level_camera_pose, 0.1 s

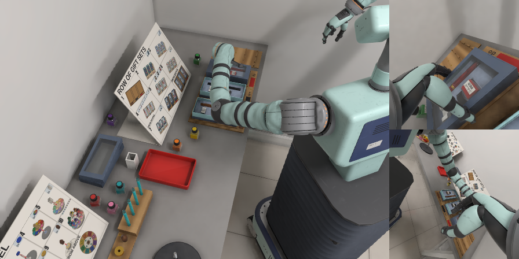R 493 814 1034, 0 100 0, -96 0 -27, 23, tips 12 15 105, 13 64 106, 5 36 62. L 151 1101 1188, 1 100 0, -27 1 -96, 81, tips 13 13 102, 18 -93 102, 4 -91 105. Base. Camera 1142, 0 79 61, 100 0 0
R623703508500600500404500473023t500500500i500500500m500500500 L538775547501600500473501404081t500500500i500500500m500500500 B500500500

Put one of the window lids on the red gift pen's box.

R623703509500600500404500474023t501499500m500500499 Lt500502499i500499499m500498499
